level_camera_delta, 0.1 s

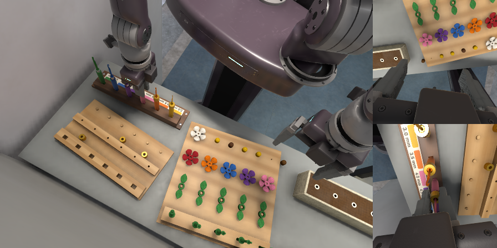R -78 544 357, 0 100 1, -42 1 -91, 17. L 286 417 127, 1 100 0, -71 1 70, 94. Base. Camera 663, 9 91 41, 99 -10 0

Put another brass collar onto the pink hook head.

R499502498500561500483 L500500500 B500500500
